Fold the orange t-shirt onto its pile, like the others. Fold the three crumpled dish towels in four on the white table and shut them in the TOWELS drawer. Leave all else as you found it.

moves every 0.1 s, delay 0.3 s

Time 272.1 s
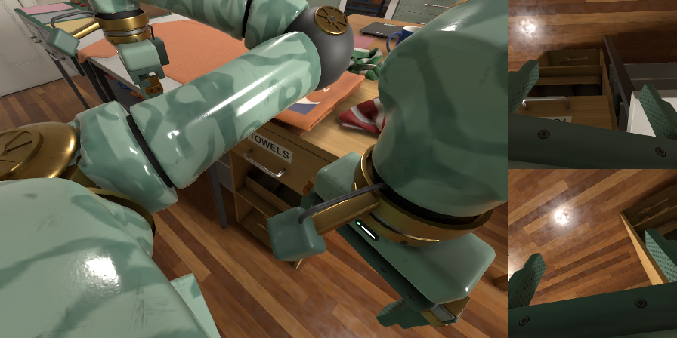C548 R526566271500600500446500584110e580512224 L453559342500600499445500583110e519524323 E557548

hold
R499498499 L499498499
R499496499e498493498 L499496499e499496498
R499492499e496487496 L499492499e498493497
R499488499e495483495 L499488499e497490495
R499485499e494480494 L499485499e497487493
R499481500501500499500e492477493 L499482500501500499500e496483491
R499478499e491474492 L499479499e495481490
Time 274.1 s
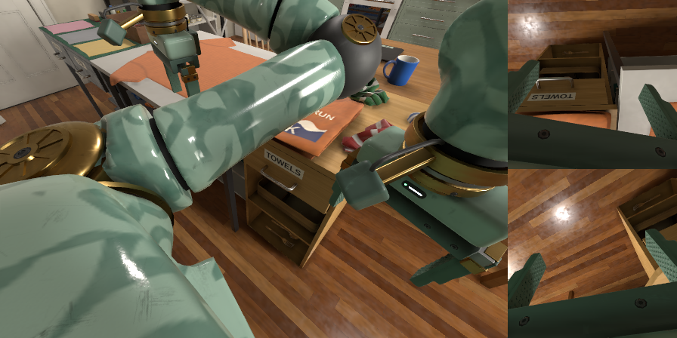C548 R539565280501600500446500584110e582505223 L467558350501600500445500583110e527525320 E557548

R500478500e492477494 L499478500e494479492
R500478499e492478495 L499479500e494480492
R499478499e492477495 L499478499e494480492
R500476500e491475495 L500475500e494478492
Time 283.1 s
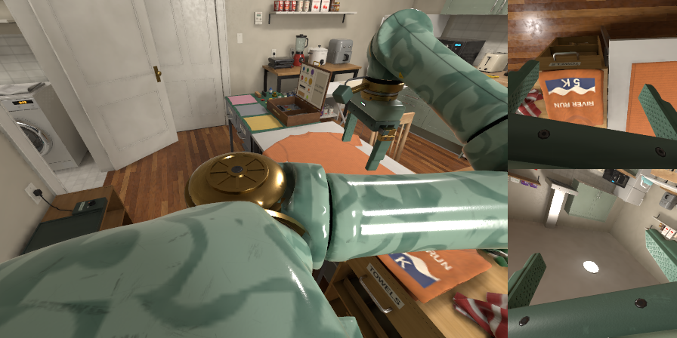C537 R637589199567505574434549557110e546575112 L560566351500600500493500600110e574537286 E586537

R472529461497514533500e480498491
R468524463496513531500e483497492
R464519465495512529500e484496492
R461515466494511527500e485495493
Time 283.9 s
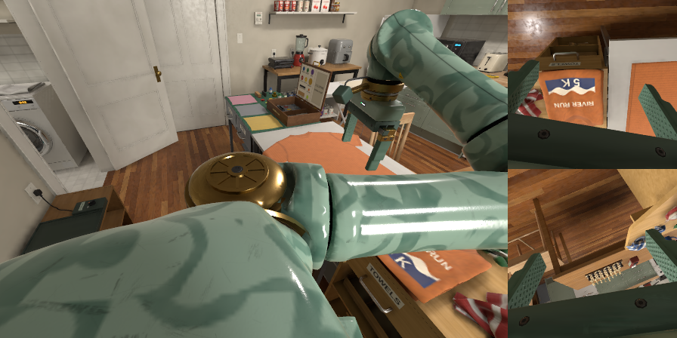C537 R613623158550578538466477591110e524572100 L560566351500600500493500600110e574538286 E586537

R466497474491505516500e492495497
R469495476491504514500e492493496
R473494478491503513500e496494497
R476492480491502511500e496494497
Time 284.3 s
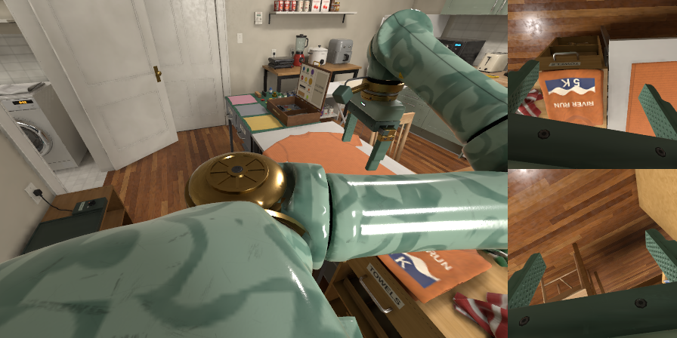C537 R597624146527593524483480597110e519569097 L560566351500600500493500600110e574538286 E586537

R479492482492502509500e496495498
R483493485493501507500e496496498
R486493487494501506500e498497499
R489495490495501505500e498496498
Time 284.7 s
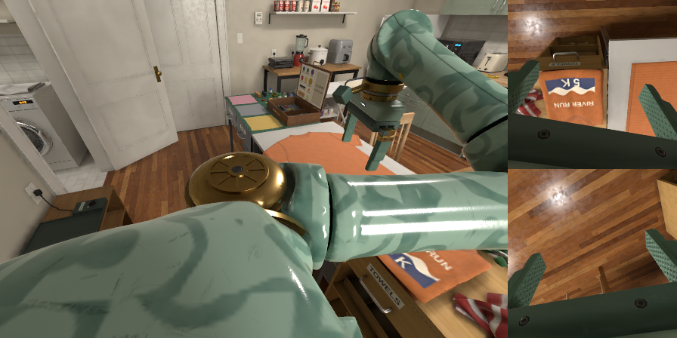C537 R585622136510599511491490599110e516566096 L560566351500600500493500600110e574538286 E586537

R492496492496500503500e499497499
R495497495497500502500e500500500
R497498498
hold
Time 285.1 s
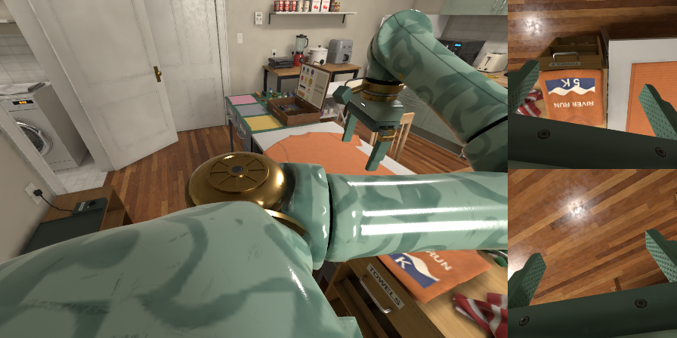C537 R579619131502600502494498600110e515564095 L560567351500600500493500600110e574538286 E586537

hold
hold
hold
L497501501500500501500
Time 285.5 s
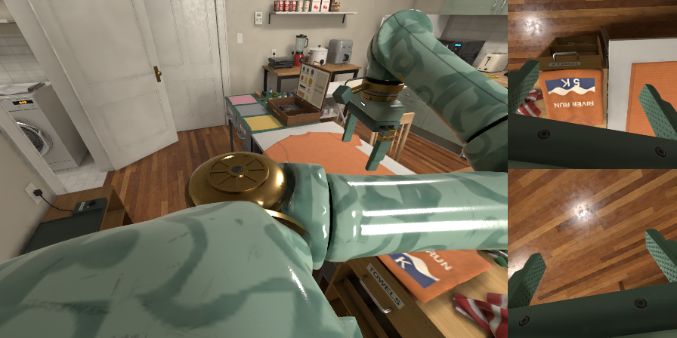C537 R578618130500600500494500600110e514564095 L560567351500600500493500600110e574538286 E586537

L493503502501501504500
L489505504502501507500
L485506505503501509500e500510501
L480507507504501511500e500512500
L475507508505502514500e500518500
L471507510507503518500e499525500
